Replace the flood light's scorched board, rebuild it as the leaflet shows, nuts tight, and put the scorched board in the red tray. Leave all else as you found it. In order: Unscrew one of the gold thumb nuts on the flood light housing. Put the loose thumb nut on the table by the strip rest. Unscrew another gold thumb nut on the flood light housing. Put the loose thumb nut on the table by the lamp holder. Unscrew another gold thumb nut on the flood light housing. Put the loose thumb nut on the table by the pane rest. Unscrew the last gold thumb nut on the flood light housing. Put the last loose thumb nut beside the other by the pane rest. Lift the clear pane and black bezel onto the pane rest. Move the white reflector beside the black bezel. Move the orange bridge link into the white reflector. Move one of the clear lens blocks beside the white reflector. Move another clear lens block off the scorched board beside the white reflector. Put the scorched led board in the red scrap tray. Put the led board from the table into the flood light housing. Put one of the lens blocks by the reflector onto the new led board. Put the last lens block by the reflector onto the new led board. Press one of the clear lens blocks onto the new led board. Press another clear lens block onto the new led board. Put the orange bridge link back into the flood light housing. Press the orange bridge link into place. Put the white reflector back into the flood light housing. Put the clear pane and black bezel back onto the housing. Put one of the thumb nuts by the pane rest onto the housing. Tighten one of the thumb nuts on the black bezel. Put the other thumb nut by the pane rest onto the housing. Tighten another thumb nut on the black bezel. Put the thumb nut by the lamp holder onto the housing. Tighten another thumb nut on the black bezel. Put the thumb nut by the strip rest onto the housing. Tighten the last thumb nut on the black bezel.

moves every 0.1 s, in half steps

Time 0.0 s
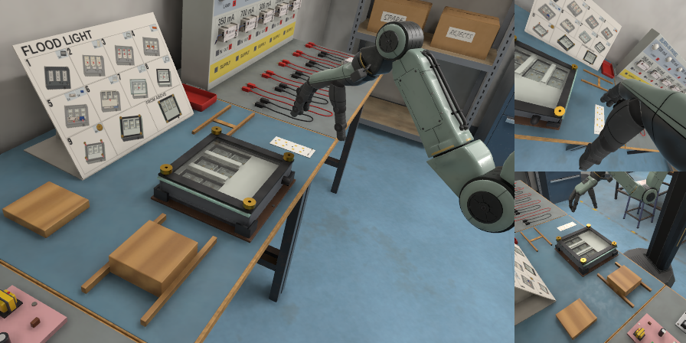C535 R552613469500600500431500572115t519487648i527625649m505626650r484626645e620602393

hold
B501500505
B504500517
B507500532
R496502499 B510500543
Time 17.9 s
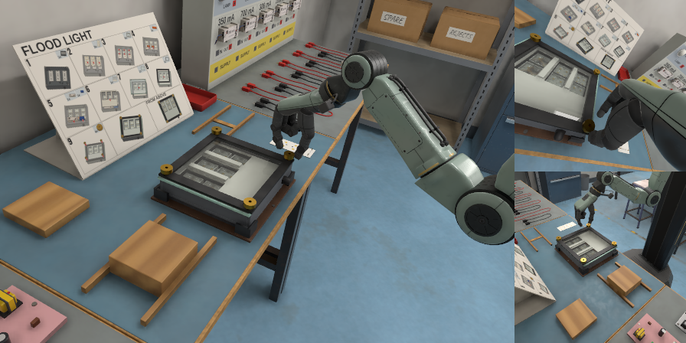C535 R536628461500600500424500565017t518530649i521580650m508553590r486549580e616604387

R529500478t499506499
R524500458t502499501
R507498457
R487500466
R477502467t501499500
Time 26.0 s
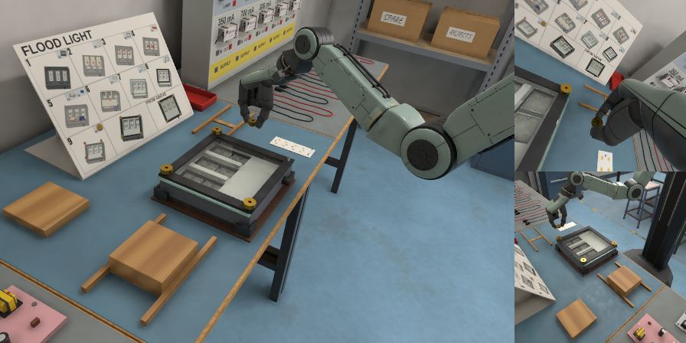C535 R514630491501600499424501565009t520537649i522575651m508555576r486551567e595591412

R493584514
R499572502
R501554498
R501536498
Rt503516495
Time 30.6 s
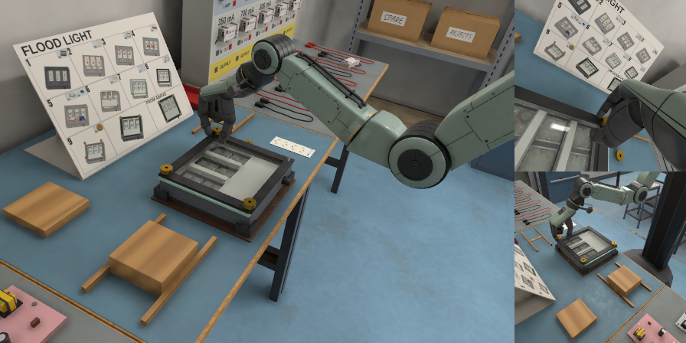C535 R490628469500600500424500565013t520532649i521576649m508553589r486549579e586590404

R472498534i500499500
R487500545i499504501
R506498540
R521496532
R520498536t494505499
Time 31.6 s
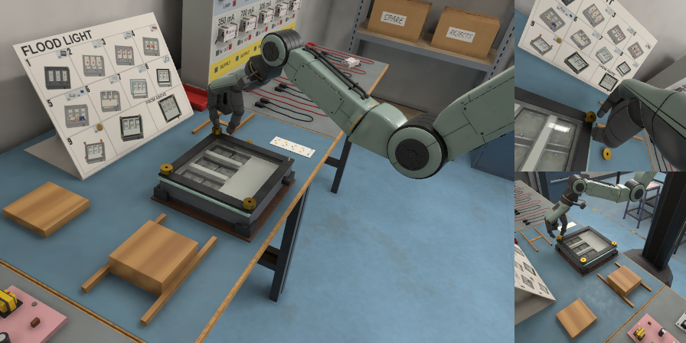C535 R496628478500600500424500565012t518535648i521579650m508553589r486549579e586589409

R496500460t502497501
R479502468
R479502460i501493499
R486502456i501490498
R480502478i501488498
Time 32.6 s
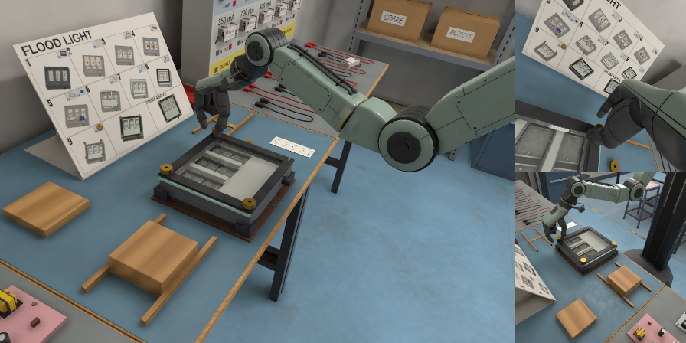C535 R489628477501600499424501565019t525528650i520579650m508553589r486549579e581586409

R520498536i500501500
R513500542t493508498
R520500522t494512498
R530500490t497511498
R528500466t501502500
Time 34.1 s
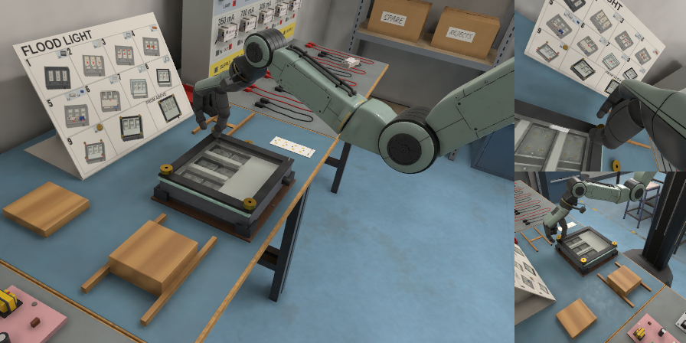C535 R488628476501600499424501565017t523529649i520578650m508553589r486549579e581586408

R520496530
R518500520t494505499i500501500
R507500513t493507499
Rt494509499
Rt495511498
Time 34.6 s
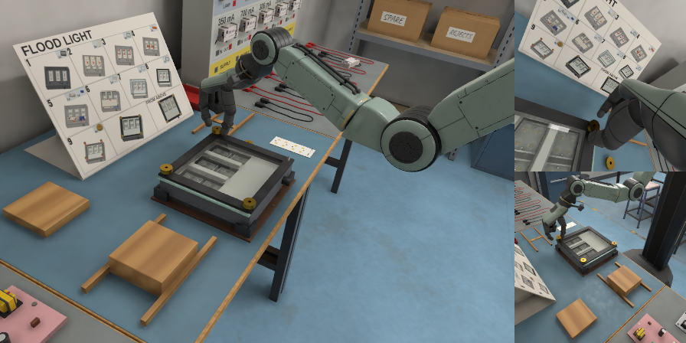C535 R491628479500600500424501565021t518526650i520579650m508553589r486549579e583586410

Rt498512498
R498500501t500513498
Rt501513498
Rt502513498
R496498516t503513498
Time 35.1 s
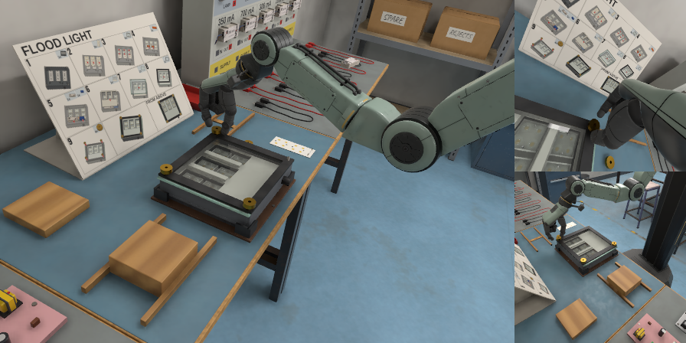C535 R491628479501600500424501565017t516530649i520579650m508553589r486549579e583586410

R500498531t504513497
R514498521t505513497
R528500495
R529500470t502499500
R519498456t500492502
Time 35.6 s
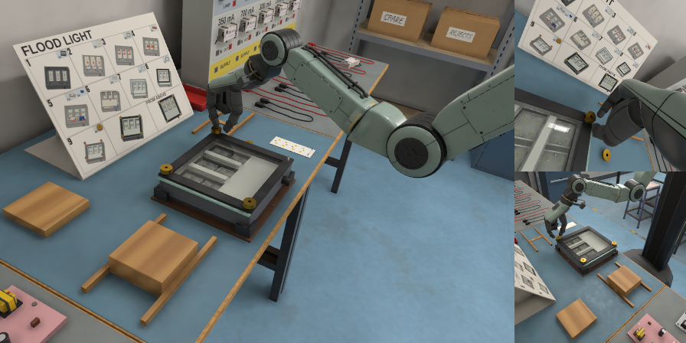C535 R496628478500600500424500565006t520541647i520579650m508553589r486549579e586589409

R500500459t499491502
R482502470
R478504464i501493499
R486504456i502490498
R482502472i502487498
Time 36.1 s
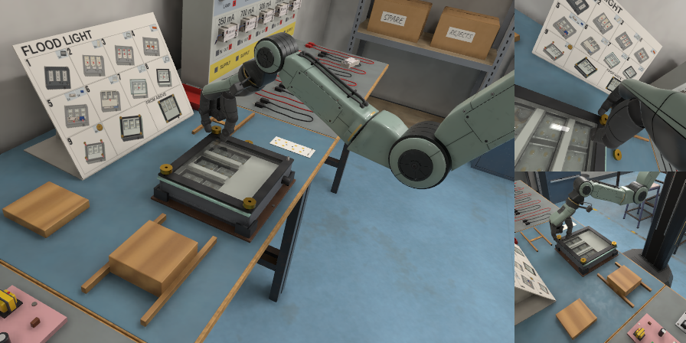C535 R492628469500600500424500565015t519533648i520582650m508553589r486549579e587591404

R472500505i501488498
R472498534i500498500
R483502546i499503501
R502500539
R518496530
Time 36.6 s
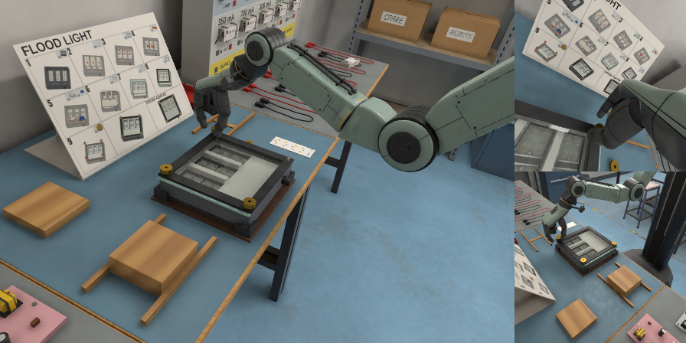C535 R488628476501600499424501565017t523529649i520579650m508553589r486549579e581586409

R521498534i500501500
R513500542t494506499
R517500526t494509499
R530500496t497510499
R531500469t500502500
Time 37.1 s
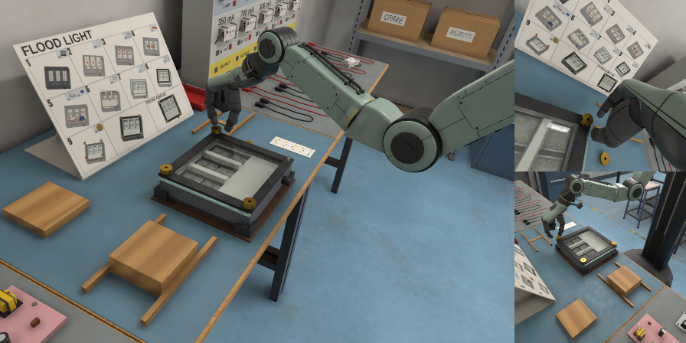C535 R495628481500600500424500565012t517535649i520579650m508553589r486549579e585587411

R517498454t502499500
R497500457
R481502468t501498500
R478504462i501494499
R486504456i501490498
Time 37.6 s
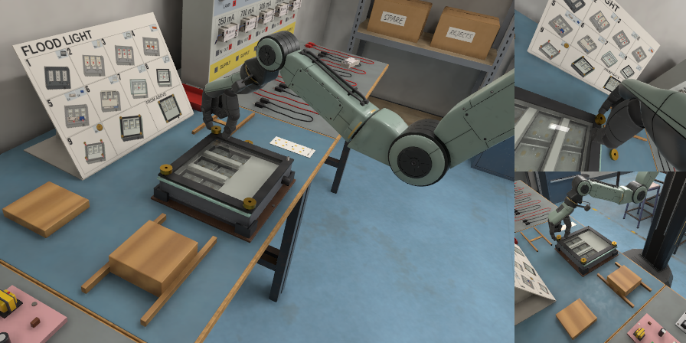C535 R493628471500600500424500565019t519533649i519588651m508553589r486549579e587590405

R483502474i502487498
R472500505i502487498
R471498532i500497500
R483502546i499502501
R502500541i499504501
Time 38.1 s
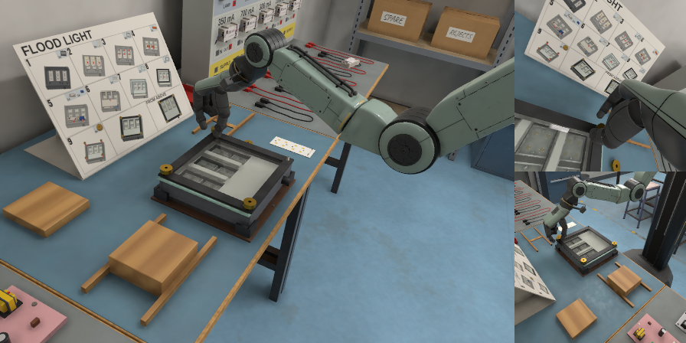C535 R488628475501600500424501565014t520532649i521577650m508553589r486549579e582586408

R518496530t500501500
R522498536t496505499
R513500542t494508499
R517500526t495510498
R530500494t498509498
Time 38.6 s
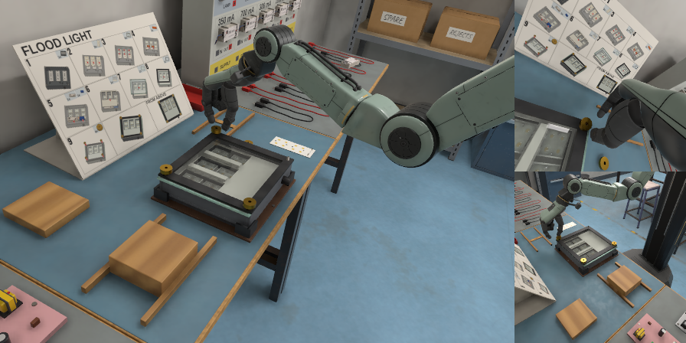C535 R493628482500600500424501565013t518534648i520579650m508553590r486549579e583585412

R531500467t501501500
R519498454t502498501
R498500459
R480502470
R478504462t500499500i501494499
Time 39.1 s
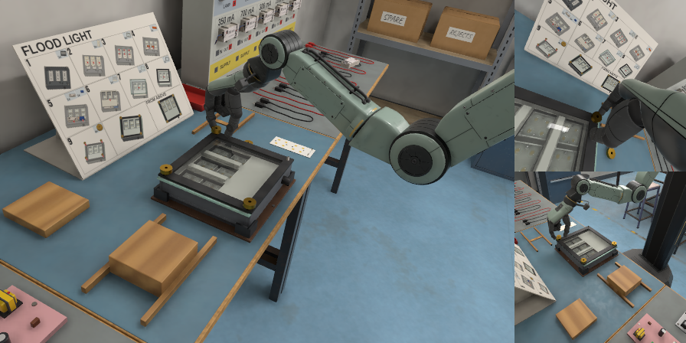C535 R494627474500600501424499565018t519533649i519588651m508553589r486549579e587590406

R486504454i501491499
R482502472i502488498
R472500505i502487498
R471498532i500497499
R483502546i499502500
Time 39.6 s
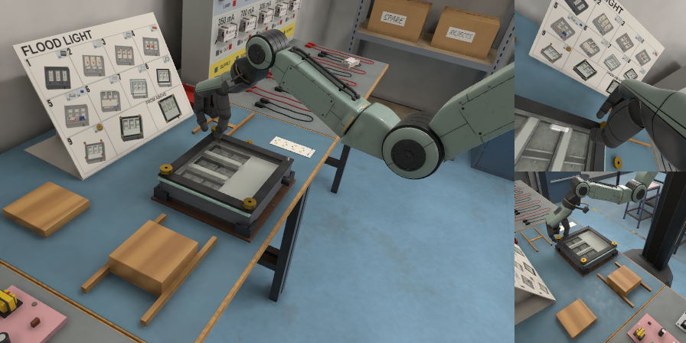C535 R488628473501600500424500565013t519532649i521576649m508553589r486549579e583588407

R500500541
R518498530i500503501
R520498520t496505499
R509500512t494508498i500501500
Rt495509498
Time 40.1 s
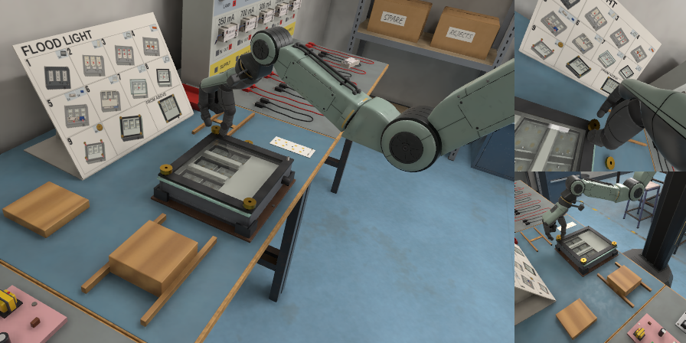C535 R491628478500600500424501565020t521527650i521580650m508553589r486549579e583586410

Rt496510498
R499498502t498510498
Rt499511498
R496500501t500511498
Rt501511498
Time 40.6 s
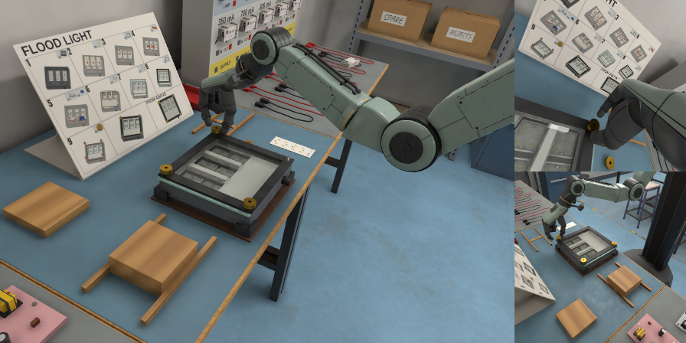C535 R491628478501600500424501565017t515530649i521580650m508553589r486549579e583586410

R498498507t503511498
R500498523t504512498
R505498528t505512498
R520498507
R530500482t504505499
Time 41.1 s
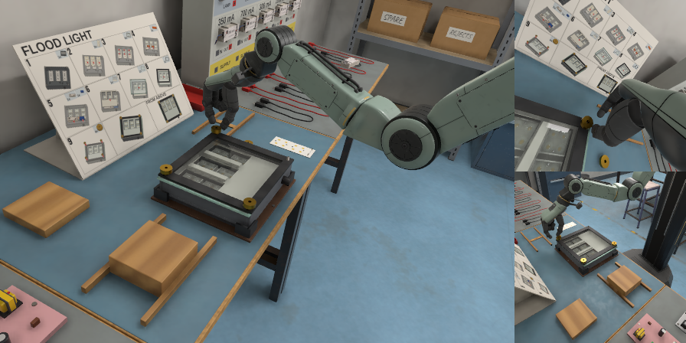C535 R494628481500600500424500565006t520541647i521580650m508553589r486549579e584586411

R527500462t501495501
R510498458t499492502
R489500466
R479502468t499496501
R483502459i501492499
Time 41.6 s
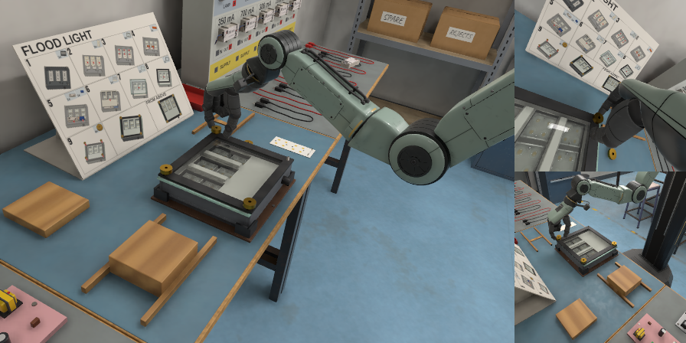C535 R494627473500600501424499565018t520534649i519589651m508553589r486549579e587590406

R485502460i502489499
R476502486i502486498
R470500518i501489498
R476500542i500499500
R491502546i499504501
